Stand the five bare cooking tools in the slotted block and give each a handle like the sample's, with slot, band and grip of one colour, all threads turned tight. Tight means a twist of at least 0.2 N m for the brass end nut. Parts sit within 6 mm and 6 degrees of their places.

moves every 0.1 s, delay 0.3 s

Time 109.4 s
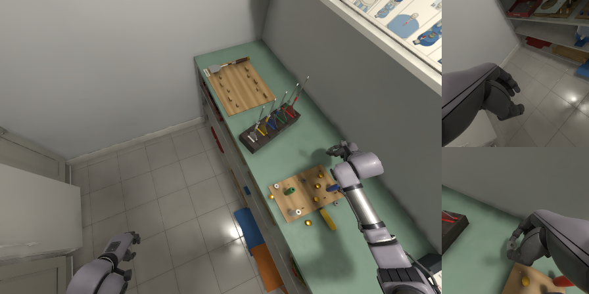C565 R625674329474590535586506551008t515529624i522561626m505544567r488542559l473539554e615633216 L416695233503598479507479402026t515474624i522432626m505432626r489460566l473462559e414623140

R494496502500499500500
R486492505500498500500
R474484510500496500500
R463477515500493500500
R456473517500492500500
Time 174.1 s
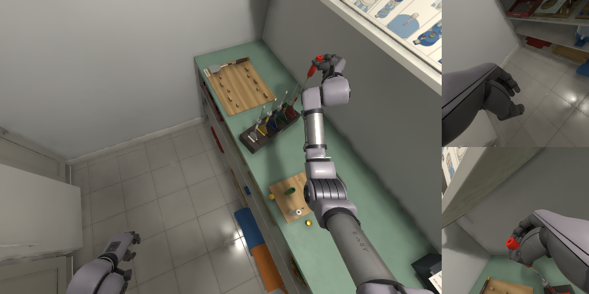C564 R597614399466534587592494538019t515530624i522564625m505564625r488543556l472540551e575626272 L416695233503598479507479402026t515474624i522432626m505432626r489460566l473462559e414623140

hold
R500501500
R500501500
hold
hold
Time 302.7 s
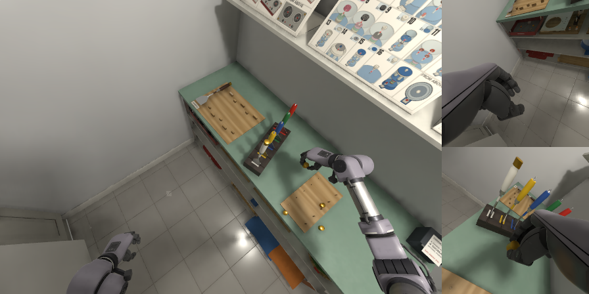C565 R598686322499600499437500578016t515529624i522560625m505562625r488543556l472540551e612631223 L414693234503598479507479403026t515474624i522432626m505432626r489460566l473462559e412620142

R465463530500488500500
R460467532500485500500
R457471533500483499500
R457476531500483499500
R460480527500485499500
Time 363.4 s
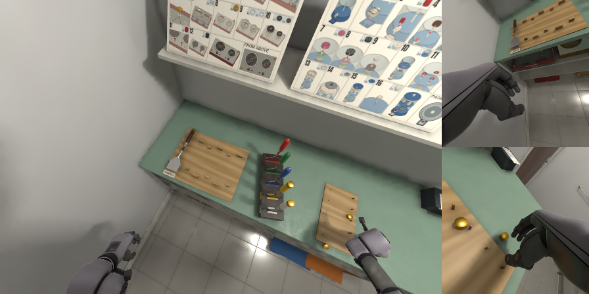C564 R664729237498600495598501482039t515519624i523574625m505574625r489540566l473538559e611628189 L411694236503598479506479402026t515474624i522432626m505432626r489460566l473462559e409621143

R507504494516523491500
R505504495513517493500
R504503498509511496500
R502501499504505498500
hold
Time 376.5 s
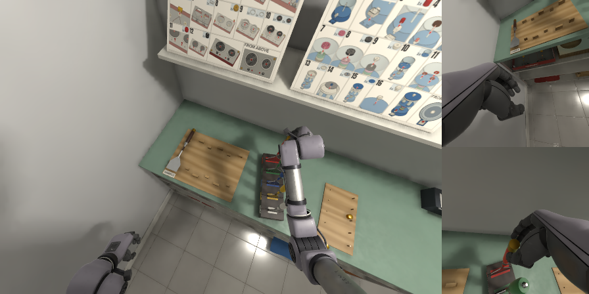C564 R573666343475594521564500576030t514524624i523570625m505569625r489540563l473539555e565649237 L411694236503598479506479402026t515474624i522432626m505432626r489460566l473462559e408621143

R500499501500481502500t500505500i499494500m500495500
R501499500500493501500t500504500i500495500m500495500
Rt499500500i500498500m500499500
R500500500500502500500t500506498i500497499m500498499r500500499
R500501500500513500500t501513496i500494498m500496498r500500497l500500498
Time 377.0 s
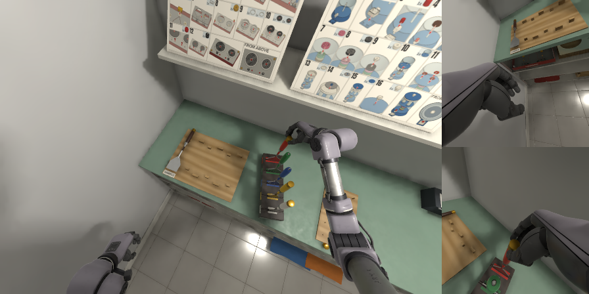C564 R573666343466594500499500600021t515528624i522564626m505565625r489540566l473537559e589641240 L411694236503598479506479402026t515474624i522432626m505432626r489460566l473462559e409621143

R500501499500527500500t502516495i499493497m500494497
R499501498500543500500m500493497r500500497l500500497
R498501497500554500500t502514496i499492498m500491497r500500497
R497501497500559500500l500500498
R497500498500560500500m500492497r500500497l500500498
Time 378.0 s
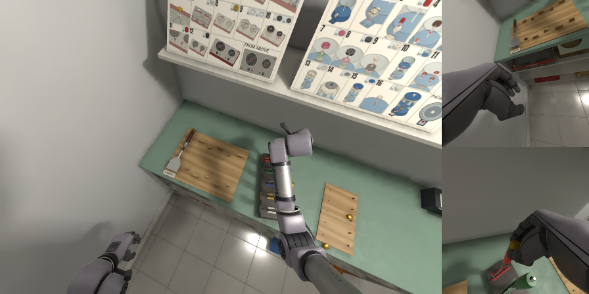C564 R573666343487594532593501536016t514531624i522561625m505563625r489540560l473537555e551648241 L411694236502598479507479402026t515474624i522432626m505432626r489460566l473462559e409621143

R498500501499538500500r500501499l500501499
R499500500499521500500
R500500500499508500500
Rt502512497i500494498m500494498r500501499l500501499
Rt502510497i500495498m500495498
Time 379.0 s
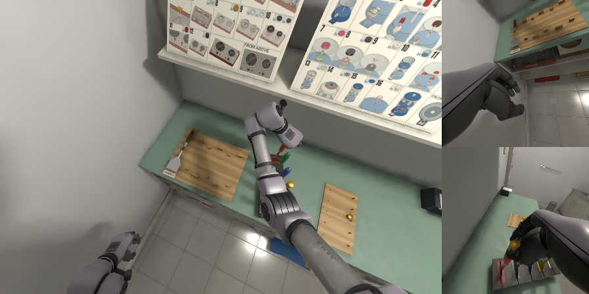C564 R572666343521594527580500440017t515530624i522562625m505563625r488543555l472540551e540633265 L411694236503598479506479402026t515474624i522432626m505432626r489460566l473462559e409621143

R500500499500486500500i500501499m500501500
R501500498500473500500t500497500i500503500m500503500
R502501498500458500500t500494500i501507500m500506500r500499503l500500502
R503501499500447500500t500494500i501507500r500499505l500499504
R504500499500441500500t500497500i500504500m500503500r500498506l500499505
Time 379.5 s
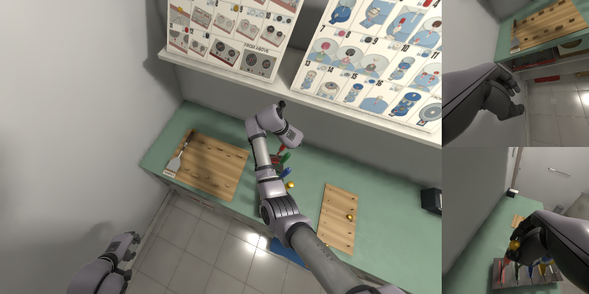C564 R572666343516594530588500452021t515529624i522564625m505565625r488542556l473539552e540635263 L411694236503598479506479402026t515474624i522432626m505432626r489460566l473462559e409621143

R504499500501440500500r500499506l500499505
R504499502501440500500t500501500r500500505
R503499502501439500500l500500502
R502499503501439501500
R501498502500442501500t500501500i500497500m500498500
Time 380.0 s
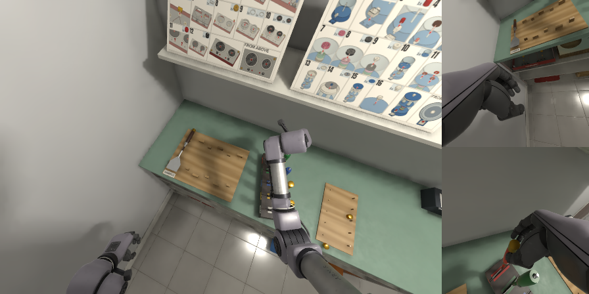C564 R573666343485594530589500546032t515523624i523570626m505570625r489540564l473538558e550648242 L411694236503598479506479402026t515474624i522432626m505432626r489460566l473462559e408621143

R501498502500452501500t500505500i499494500m500495500
R501498502500463502500m500495500
R501499501500479502500i499494500m500495500
R501499500500492501500t500504500i500495500m500495500
R500500500t500504500m500495500
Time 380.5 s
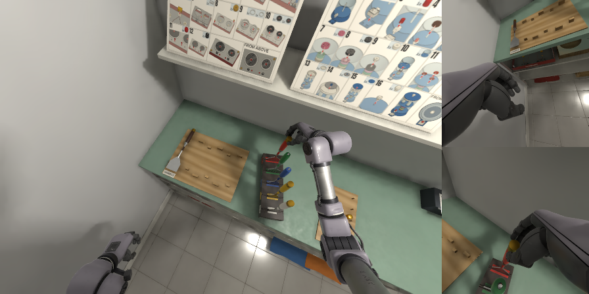C564 R572666343467594504510500599026t515526624i522566626m505567625r489540566l473538559e583644238 L411694236503598479506479402026t515474624i522432626m505432626r489460566l473462559e408621143

R500500500500502501500t500502499i500498499m500499499
R500501500500514501500t501508497i500496498m500497498r500500499l500500499
R500501499500528500500t501514495i499493497m500495497r500500497l500500497
R498501498500542500500t502515496m500493497
R498500497500554500500i499493498r500500497
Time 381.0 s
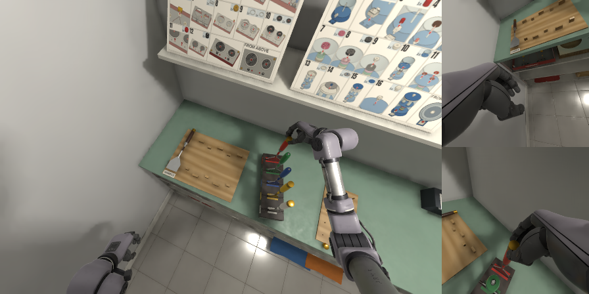C564 R573666343466594501501500600019t515528624i522562626m505563625r489540566l473538559e589641240 L411694236503598479506479402026t515474624i522432626m505432626r489460566l473462559e409621143

R498500497500559500500r500500497l500500498
R497500498500561500500l500500498
R496500499499562499500r500500497l500500498
R495501500499562499500r500501497l500501498
R496500501500560499500
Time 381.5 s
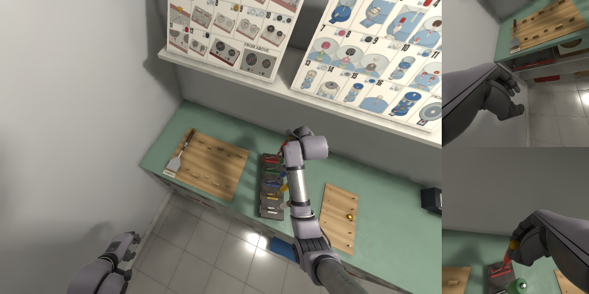C564 R573666343477594526576501565016t515530624i522561625m505563625r489540561l473538556e564649236 L411694236502598479507479402026t515474624i522432626m505432626r489460566l473462559e409621143

R496500501500558499500r500501497l500501498
R496500501499551499500
R497499501499539499500
R499499500499522500500r500501499l500501499
hold
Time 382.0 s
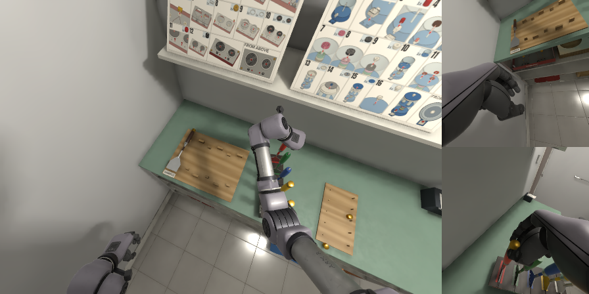C564 R572666343512594532593501464016t515530624i522561625m505563625r488542557l473539553e541641255 L411694236502598479507479402026t515474624i522432626m505432626r489460566l473462559e409621143

R501500499500501500500
hold
R500500500
Rt501510497i500495498m500495498
Rt500503499i500498499m500498499
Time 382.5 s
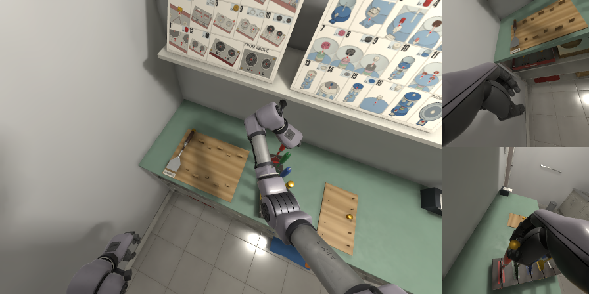C564 R572666343521594527580500440016t515530624i522561625m505563625r488543556l472540551e540633265 L411694236503598479506479402026t515474624i522432626m505432626r489460566l473462559e409621143

R500500501500499500500t500499500i500501500m500501500
hold
R500500500500497500500t500499500i500501500m500501500
R501500499500487500500i500501500m500501500
R501500499500473500500t500497500i500503500m500503500
R502501498500457500500t500495500i501507500m500505500r500499503l500499502
R503500499500447500500i501507500r500498506l500499504
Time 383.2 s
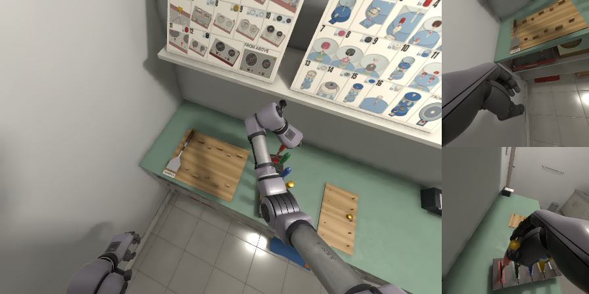C564 R572666343519594528583500444020t515528624i522563625m505565625r488543556l472540551e540634265 L411694236503598479506479402026t515474624i522432626m505432626r489460566l473462559e409621143

R504500499500441500500t500498500i500504500r500498508l501498505
R503499500501441500500l500499505
R503499501501440500500r500500504l500499504
R503499502501440500500
R502499503501440500500r500500502
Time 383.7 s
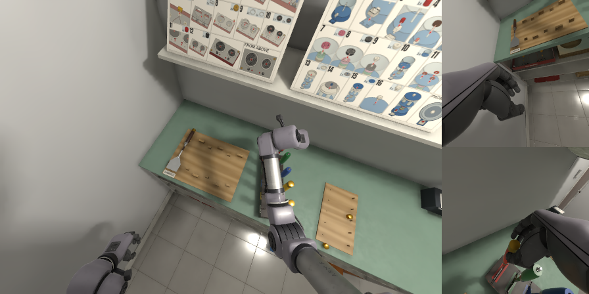C564 R572666343491594532596501527031t515524624i523570625m505570625r489540562l473538556e546646245 L411694236503598479506479402026t515474624i522432626m505432626r489460566l473462559e409621143

R502499502500442501500i500499500m500499500l500500501
R501498502500451501500t500504500i500496500m500496500
R501498502500462502500t500508500i500495500m500492500
R500499501500479502500t500509500m500496500
Rt500503500i500496500m500496500
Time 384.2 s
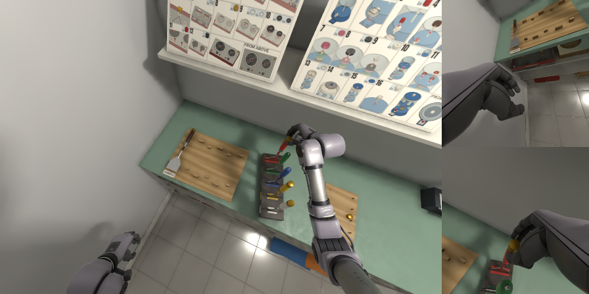C564 R573666343468595508524500597030t515524624i522569625m505569625r489540566l473538559e578646236 L411694236503598479506479402026t515474624i522432626m505432626r489460566l473462559e408621143

Rt500497500i500496500m500501500
R501500500500503500500t500500499i500501500m500499500
R501500500500514500500t501508498i500499499m500498499r500500499l500500499
R500501499500527500500t501514497i500496499m500494498r500500497l500500497
R498501498500543501500
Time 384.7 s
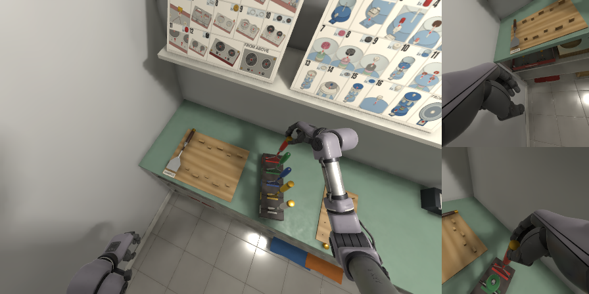C564 R573666343466594500498500600021t515528624i522563625m505565625r489540566l473538560e589641240 L411694236503598479506479402026t515474624i522432626m505432626r489460566l473462559e409621143

R498501497500554500500i499493498m500493497r500500497
R497501497500560500500t502512496i499492497m500493497r500500497l500500498
R497501497500562500500t502513496m500493497l500500498
R496501498499561499500r500500497l500500498
R496501500499561499500m500494498r500501497l500500498
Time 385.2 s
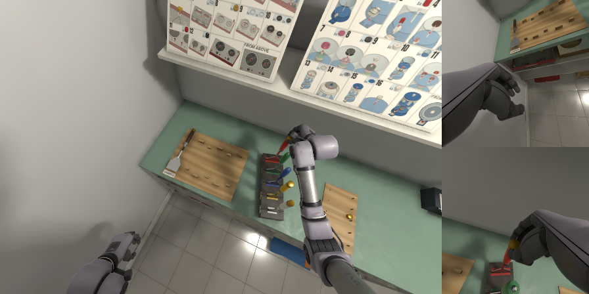C564 R573666343473594521561500579017t514531624i522564625m505564625r489540563l473538557e572648236 L411694236502598479506479402026t515474624i522432626m505432626r489460566l473462559e409621143

R495501501499560499500
R496500501500559499500r500501497l500501498
R497500501500551499500
R498500500499538499500
R499500500499522500500r500501499l500501499
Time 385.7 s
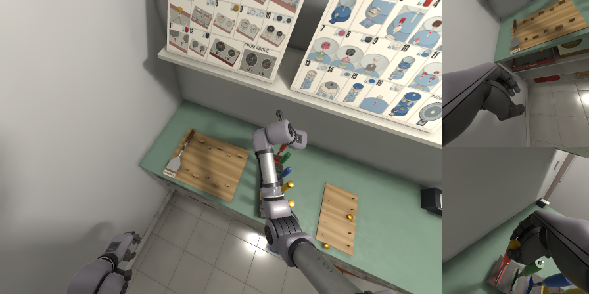C564 R572666343505594534598501482017t514531624i522563625m505563624r488541558l473538554e543644250 L411694236502598479507479402026t515474624i522432626m505432626r489460566l473462559e409621143

R500500500
hold
Rt503514496l500501499
Rt502510498i500495499m500495499
Rt501503499i500498499m500498499
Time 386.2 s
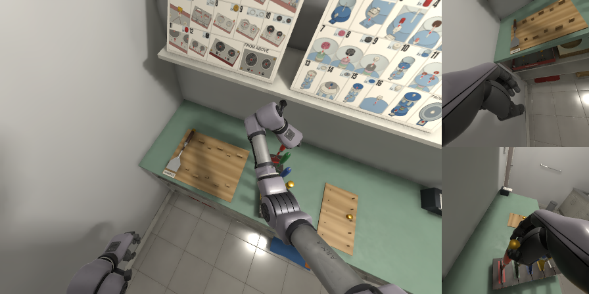C564 R572666343520594528580500440017t514531624i522563625m505564625r488542556l472539552e540633265 L411694236503598479506479402026t515474624i522432626m505432626r489460566l473462559e409621143

R499500501500499500500t499500500i500501500m500501500l500499501
Rt500499500
R500500500500497500500i500501500m500501500
R501500499500487500500t500499500i500501500m500501500
R502500499500473500500t500497500i500503500m500503500
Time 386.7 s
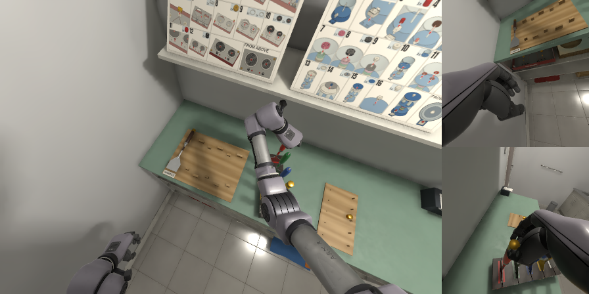C564 R572666343520594528581500441019t514530624i522565625m505565625r488543556l472539552e540633265 L411694236503598479506479402026t515474624i522432626m505432626r489460566l473462559e409621143

R502501498500457500500t500496500i500503500m500504500
R503501499500447500500m500503500r500500501
R504500499500442500500m500502500r500499505l500499504
R504499500501440500500t500498500i500501500r500497506l500499505
R504499501501440500500r500498507l500499505
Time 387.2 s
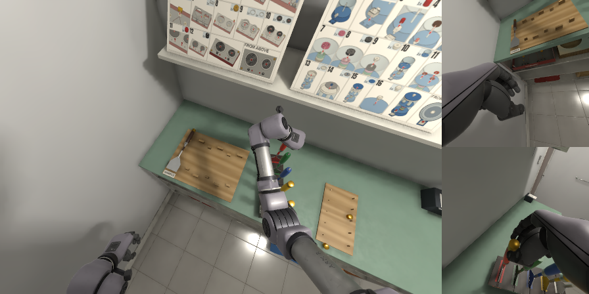C564 R572666343505594533599501484026t515526624i522568625m505568625r488543556l473539552e541640255 L411694236503598479506479402026t515474624i522432626m505432626r489460566l473462559e409621143

R503499502501440500500r500499505l500500504
R502499503501441500500r500500504
R501499503501441501500t501501500m500499500l500500502
R501498502500451502500t501505500i500496500m500496500
R501498502500462502500i499493500
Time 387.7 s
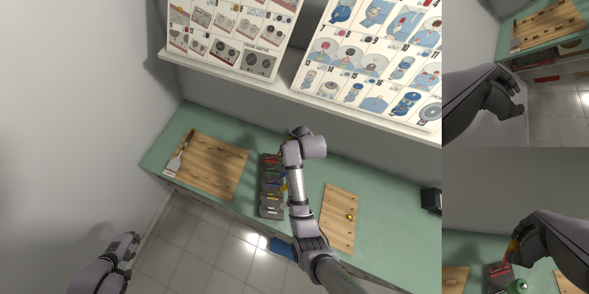C564 R573666343474594520560500580030t514524624i522569625m505569625r489540564l473538558e563649237 L411694236503598479506479402026t515474624i522432626m505432626r489460566l473462559e408621143

R500498501500480501500t500504500i499492500m500496500
R500500500500493501500t500503500i500496500m500496500
R500500500t500499500i500501500m500501500
R501500500500502501500t500506498i500499499m500499499r500500499l500500499
R501500500500513500500t501511497i500496499m500497499r500500497l500500497
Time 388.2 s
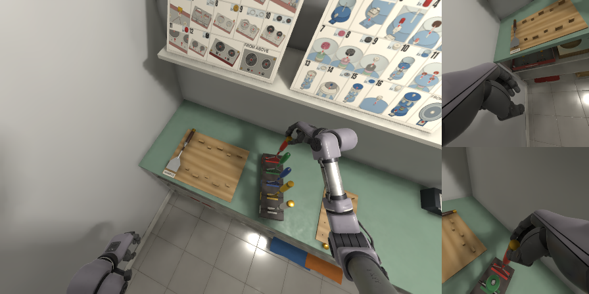C564 R573666343467594500498500600021t515528624i522563625m505565625r489540566l473538560e588641240 L411694236503598479506479402026t515474624i522432626m505432626r489460566l473462559e409621143

R500501499500527500500t501513496i499494498m500494498
R498501498500543500500i499493498r500500497
R498501497500554500500t501511497m500493497r500500497l500500498
R497501497500560500500m500492497l500500498
R497501497500562500500t502511497r500500497l500500498
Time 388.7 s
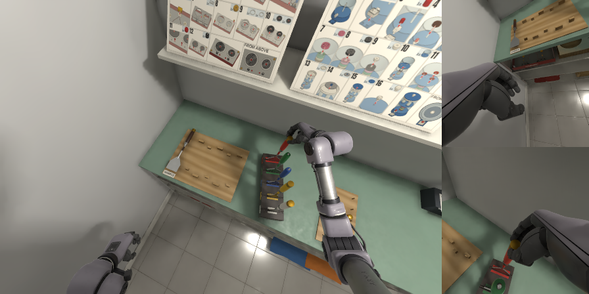C564 R573666343467594508524500597016t515532623i522562625m505565625r489540563l473538557e584644237 L411694236503598479506479402026t515474624i522432626m505432626r489460566l473462559e409621143

R496501498499561500500m500493498r500501497l500500498
R495501499499562499500t502512497l500501498
R495501501499561499500
R496500501500559499500r500501498l500501498
R497500501500551499500
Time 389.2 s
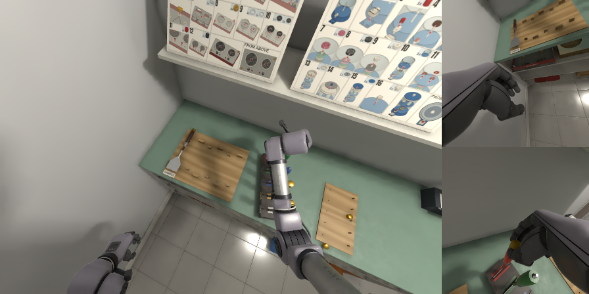C564 R573666343490594533597501525016t515532623i522561624m505564624r488541559l473538554e551648241 L411694236502598479507479402026t515474624i522432626m505432626r489460566l473462559e409621143

R498500501499538499500
R499500500499522500500r500501499l500501499
hold
hold
hold
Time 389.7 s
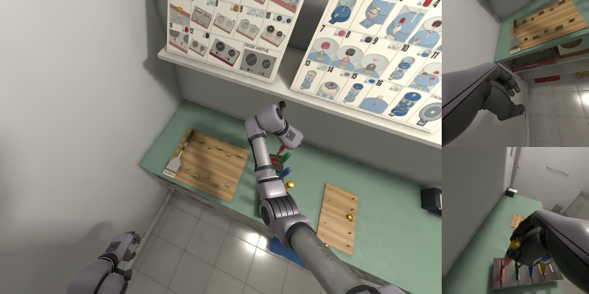C564 R572666343520594528582500443016t515532624i522562624m505564625r488542556l473539552e540635263 L411694236503598479507479402026t515474624i522432626m505432626r489460566l473462559e409621143

R500500501500499500500t501509498i500496499m500495498
R500500502t500503499i500499499m500498499
Rt500499500i500501500m500501500
R500500500500497500500
R501500499500486500500t500499500i500501500m500501500
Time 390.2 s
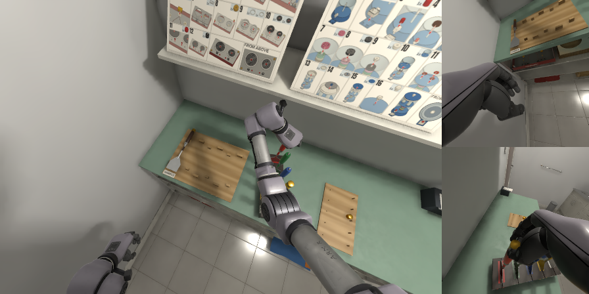C564 R572666343520594527581500441016t515532624i522562625m505564625r488543556l472540551e540633265 L411694236503598479506479402026t515474624i522432626m505432626r489460566l473462559e409621143

R501501498500473500500i500501500m500501500
R502501497500458500500t500497500i500503500m500503500
R503501498500447500500t500496500i500503500m500504500
R504500499500442500500i500503500
R504499501501441500500m500501500r500499503l500499503
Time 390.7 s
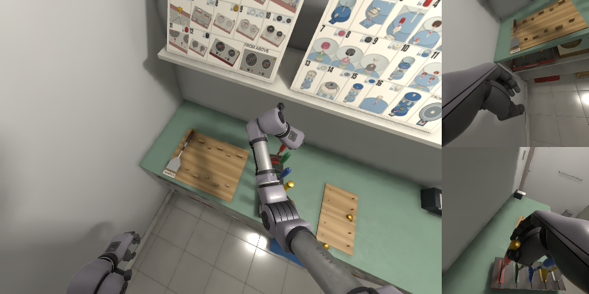C564 R572666343511594532594500466021t515529624i522564625m505566625r488543556l472540551e540637260 L411694236503598479506479402026t515474624i522432626m505432626r489460566l473462559e409621143

R503499501501439500500t500498500i500502500r500499505l500498505
R503499502501439500500i500502500r500499505l501498506
R502498503501441501500i500502501r500499506
R501498503501442501500t500501501i500500501r500498506l500500504
R501498502501450501500t500504501i500496501m500496501
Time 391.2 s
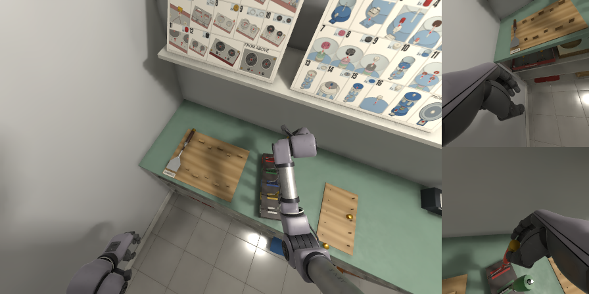C564 R573667343478594525576500565028t515525624i522568625m505569625r488542559l473538555e556649239 L411694236503598479506479402026t515474624i522432626m505432626r489460566l473462559e408621143

R501498502500464501500i499495500
R501499501500480502500t500506500i499494500m500496501
R501500501500492501500t500506500i499494500m500494500
Rt500504499i500497499m500498499
R500500500499502501500t500509497i500495498m500495498r500501498l500500498
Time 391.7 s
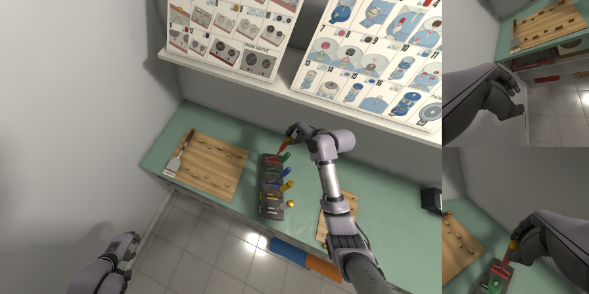C564 R572666343467594501501500600023t515528625i522565626m505566626r489540566l473538560e587642239 L411694236503598479506479402026t515474624i522432626m505432626r489460566l473462559e409621143

R501500499499514501500t501515495i500494498m500494497r500500497
R500500499500528500500t502515495i499493498m500493497l500500497
R498501498500543500500t502515496i499493498m500492497r500500497
R498501497500554500500m500491497r500500497l500500498
R497500497500560500500i499493498l500500498
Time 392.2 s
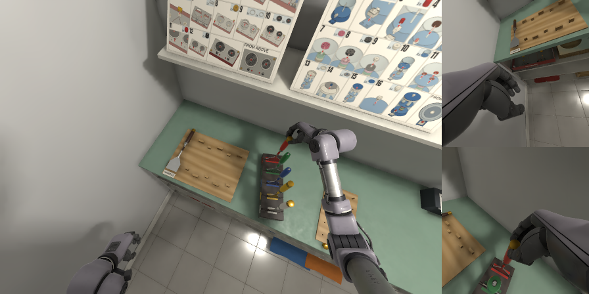C564 R573666343466594503510500599017t514531624i522562625m505564625r489540564l473538558e588642239 L411694236503598479506479402026t515474624i522432626m505432626r489460566l473462559e409621143

R497500498500561499500r500500497l500500498
R496500499500561499500
R495501499500561499500t502515495m500492497r500501497l500501498
R495501500499561499500
R496500501499558499500
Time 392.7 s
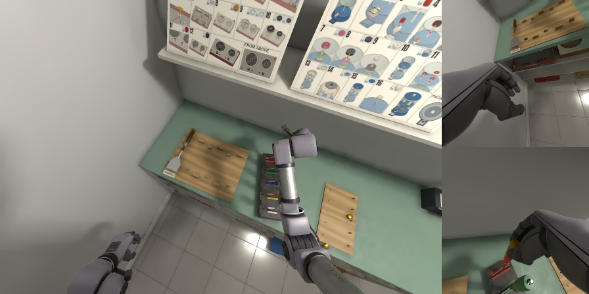C564 R573666343484594530589501546016t515531624i522562625m505563625r489540560l473538555e557649238 L411694236502598479507479402026t515474624i522432626m505432626r489460566l473462559e409621143

R497500501500551499500t503515495r500501498l500501498
R498500501500538499500
R499499500499521500500
R500499500r500501499l500501499
hold
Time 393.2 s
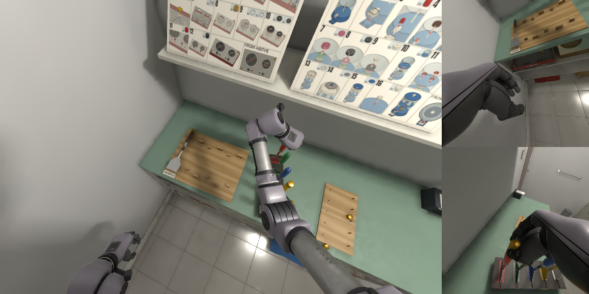C564 R572666343517594530587500451016t515531624i522562625m505563625r488541557l472539552e540638259 L411694236503598479507479402026t515474624i522432626m505432626r489460566l473462559e409621143

R500499500500501500500
hold
R500500501500500500500
hold
R500499500
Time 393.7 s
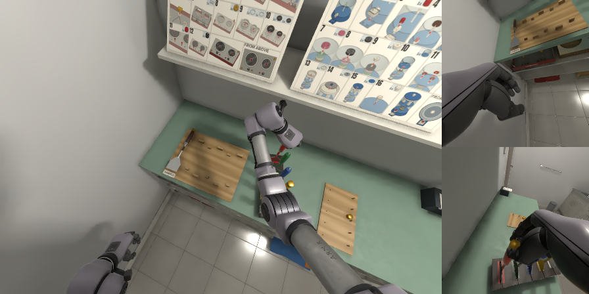C564 R572666343521594527580500440016t515531624i522562625m505563625r488543555l472541551e540633265 L411694236503598479506479402026t515474624i522432626m505432626r489460566l473462559e409621143

Rt501511497i500495499m500494498
R500500500t500504499i500498499m500498499
R500500501500499500500t500499500i500501500m500501500
hold
R500500500500497500500t500499500i500501500m500501500
R500500499500487500500i500501500m500501500
R501500499500473500500t500497500i500503500m500503500
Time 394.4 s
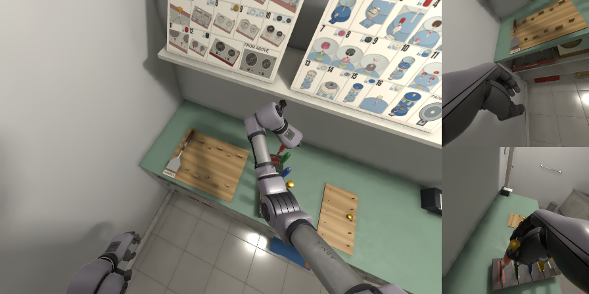C564 R572666343520594527581499441019t515530624i522563625m505565626r488543555l472541551e540633265 L411694236503598479506479402026t515474624i522432626m505432626r489460566l473462559e409621143

R502501498500458501500t500494500i501507500m500505500r500499503l500499502
R504501498500446500500r500498506l501498505
R504500499501441500500t500497500i500504500r500497507l501497506
R503499500501441500500r500498506l500498506
R503499502501440500500r500500505
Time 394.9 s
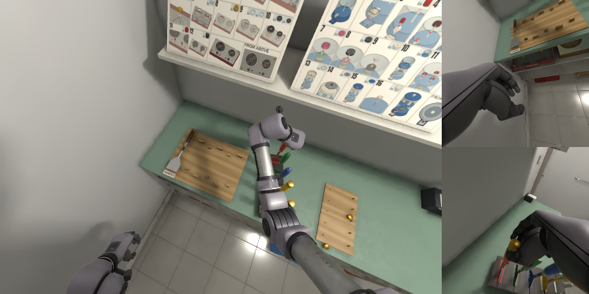C564 R572666343505594533599501484028t515526624i522568625m505569626r488542557l472540552e541640255 L411694236503598479506479402026t515474624i522432626m505432626r489460566l473462559e409621143

R503499502501439500500i500499500
R503499503501439501500l500500501
R502499503500442501500t500502500i500498500m500497500r500500501
R501498502500450501500t500505500i500495500m500494500
R500498502501464501500i499495500
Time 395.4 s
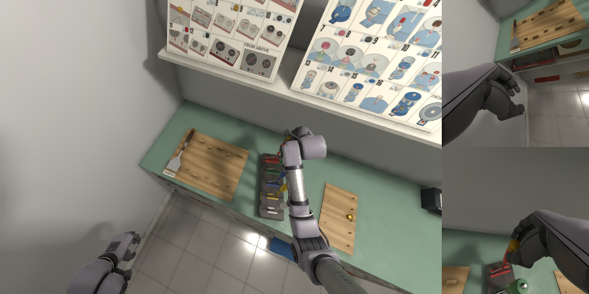C564 R573667343474594520561500579031t515524624i523570625m505570626r489540565l473538559e563649237 L411694236503598479506479402026t515474624i522432626m505432626r489460566l473462559e408621143

R500499501500479502500t500504500i499494500m500494500
Rt500504500i499494500m500495500
R501500500500499501500t500501500m500498500
R501500500500502500500t500505498i500498499m500497498r500500499
R500500499500513500500t501512496i500497498m500495497r500500497l500500498
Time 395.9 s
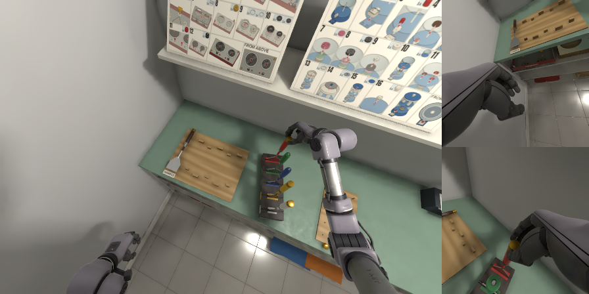C564 R573666343466594499498500600021t515528624i522564626m505564626r489540566l473537559e588641240 L411694236503598479506479402026t515474624i522432626m505432626r489460566l473462559e409621143

R499501498500527500500t501517495i500495497m500493496
R498501498500543500500t502515496r500500497l500500497
R499500498500554500500i499494498m500492497r500500497
R498500497500560500500m500491497l500500498
R497500498500561500500r500500497l500500498
